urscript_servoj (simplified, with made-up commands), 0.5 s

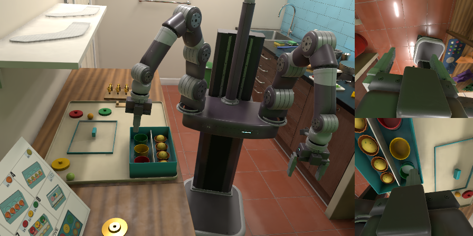R joints 38 -1 18 120 -1 35 -51, 305 -383 100, 9 -8 -99, 22 -97 10, 0. L joints 16 9 24 118 0 29 -16, 350 272 26, 0 0 -100, 0 -100 0, 94. Torso joints 595. Base. Camera 1191 -152 681, -86 -7 -50, -13 99 8
right: servoj([0.6662, -0.0129, 0.3153, 2.1007, -0.0094, 0.6159, -0.8880])
right: rq_move(255)
left: servoj([0.2786, 0.1574, 0.4167, 2.0584, 0.0006, 0.5103, -0.2794])
left: rq_move(0)
set_torso([0.595])
set_base([0.000, 0.000, 0.0000])

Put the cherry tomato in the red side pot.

right: servoj([0.7305, 0.3145, 0.2497, 1.7081, 0.1228, 0.6787, -0.8541])
set_base([0.000, 0.000, 0.0001])
